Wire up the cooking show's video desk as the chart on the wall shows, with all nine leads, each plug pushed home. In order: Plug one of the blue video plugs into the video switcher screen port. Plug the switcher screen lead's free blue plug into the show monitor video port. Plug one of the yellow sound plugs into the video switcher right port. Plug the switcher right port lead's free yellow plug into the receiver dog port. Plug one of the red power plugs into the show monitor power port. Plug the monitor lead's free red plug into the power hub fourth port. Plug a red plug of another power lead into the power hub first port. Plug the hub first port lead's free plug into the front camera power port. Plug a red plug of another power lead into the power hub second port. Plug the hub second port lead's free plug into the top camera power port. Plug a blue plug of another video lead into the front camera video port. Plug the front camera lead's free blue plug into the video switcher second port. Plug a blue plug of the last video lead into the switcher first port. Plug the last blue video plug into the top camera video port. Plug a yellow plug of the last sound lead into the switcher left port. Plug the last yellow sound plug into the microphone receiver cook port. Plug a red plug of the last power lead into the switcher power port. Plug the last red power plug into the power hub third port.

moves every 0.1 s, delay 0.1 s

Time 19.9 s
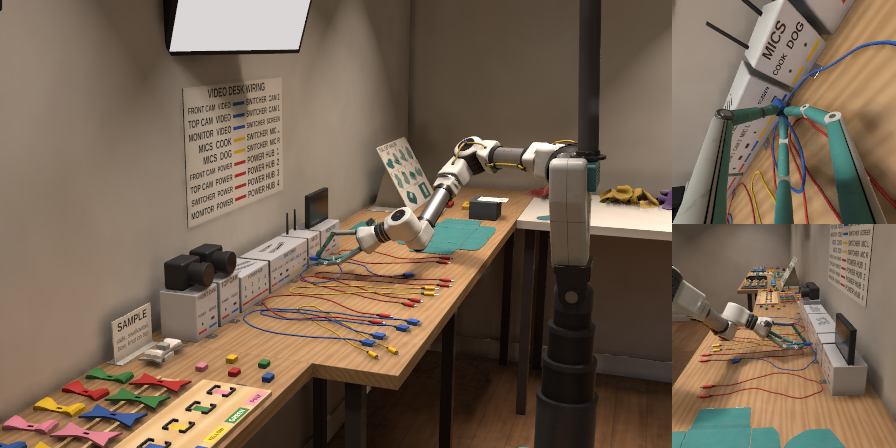C513 R489665867416546530543589484006t500485701i506503700m494503701e609589900

R498498500
hold
hold
hold
R499501498e502507501
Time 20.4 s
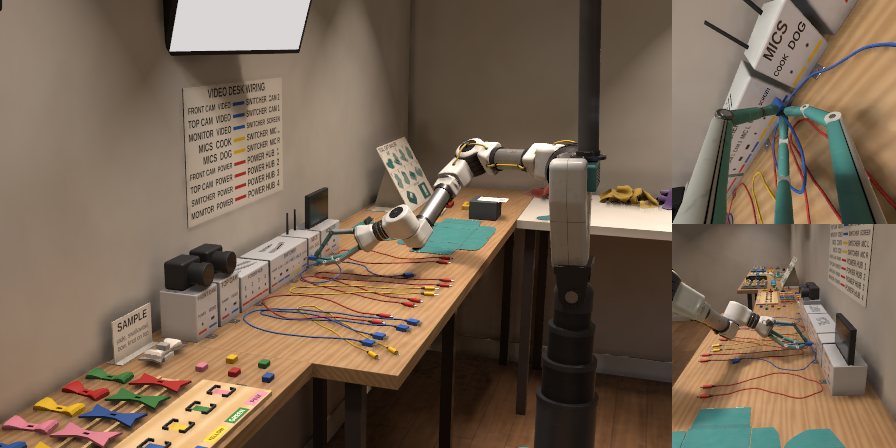C513 R488664868417547529545588484006t500485701i506503700m494503701e610590900

R498503498e501511500
R496504498e502515500
R495502499e502513500
R496501499
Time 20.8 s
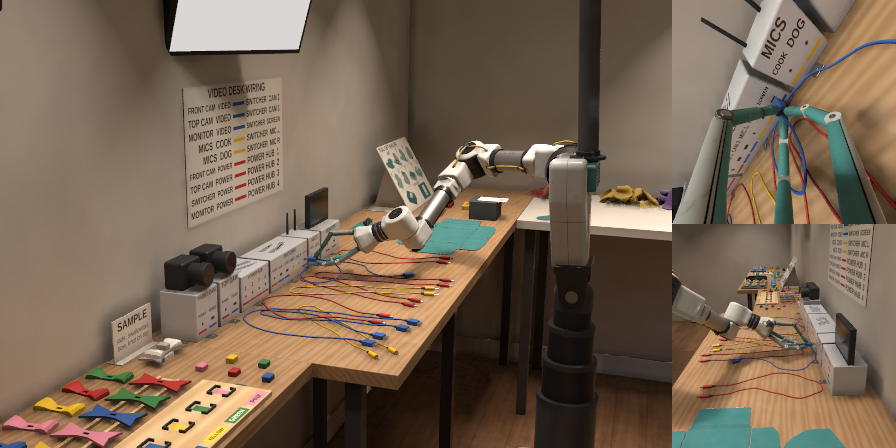C513 R488666867417548529545588484006t500485701i506503700m494503701e610593900

R497501499
R498500499i499500499m501500498
R498499499500500501500m500501498
R498498500501500503500i499499498m500501498
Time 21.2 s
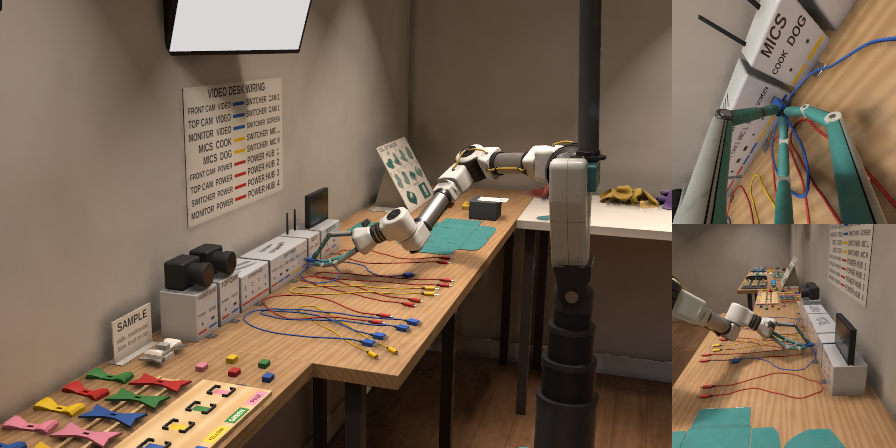C513 R487666867417547529545588484007t500485700i506504700m494504700e610595900

R500499499502501507500i498496498m502498498
R501500499504501510500i498493498m504495498
R501501499505502513500i498490498m504492499
R501502498506502515500
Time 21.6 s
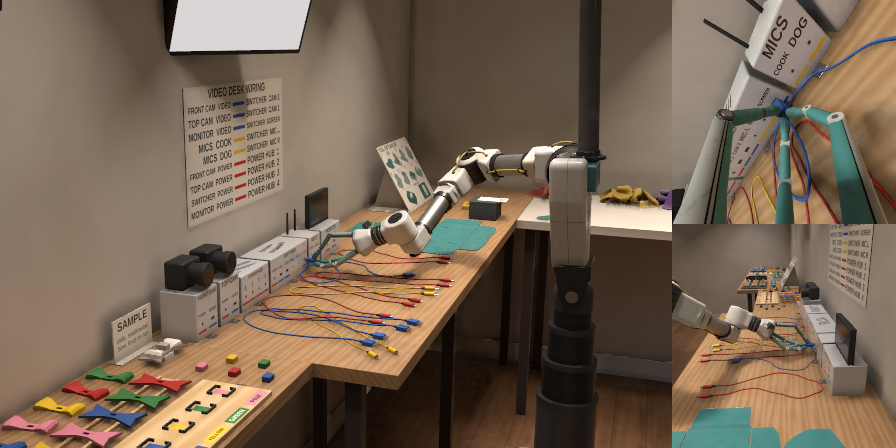C513 R486666868414542530539591485008t500487700i506506699m493506699e610598900

R501501498506502516500
R500500498504501512500i498499500m500497500
Ri496499501m499496500
Ri495499501m499495500
